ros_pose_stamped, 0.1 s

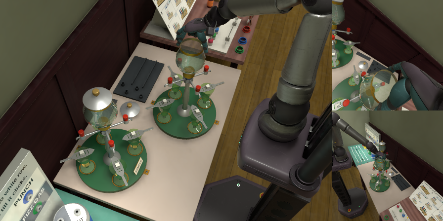R 466 -187 451, -1 0 -100, 100 2 -1, 96, tips 15 -11 123, 23 104 125, 7 106 125, -10 40 66, -21 39 60. Base. Camera 143 721 1335, 25 -53 -81, -89 -45 2
pose: {position: {x: 0.4655, y: -0.1872, z: 0.4509}, orientation: {x: -0.701, y: -0.713, z: 0.005, w: 0.003}}
gripper: {position: 0.0960}
thumb: {thumb_x: 0.0147, thumb_y: -0.0113, thumb_z: 0.1230}
index: {index_x: 0.0234, index_y: 0.1038, index_z: 0.1250}
middle: {middle_x: 0.0068, middle_y: 0.1056, middle_z: 0.1252}
ring: {ring_x: -0.0097, ring_y: 0.0400, ring_z: 0.0658}
little: {little_x: -0.0211, little_y: 0.0390, little_z: 0.0597}
base: {forward: 0.0000, left: 0.0000, turn_left: 0.000}

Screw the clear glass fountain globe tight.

pose: {position: {x: 0.4662, y: -0.1882, z: 0.4524}, orientation: {x: -0.474, y: -0.881, z: 0.000, w: 0.001}}
thumb: {thumb_x: 0.0149, thumb_y: -0.0122, thumb_z: 0.1230}
index: {index_x: 0.0235, index_y: 0.1054, index_z: 0.1248}
middle: {middle_x: 0.0068, middle_y: 0.1060, middle_z: 0.1251}
ring: {ring_x: -0.0097, ring_y: 0.0401, ring_z: 0.0658}
little: {little_x: -0.0208, little_y: 0.0389, little_z: 0.0598}
base: {forward: 0.0000, left: 0.0001, turn_left: 0.000}
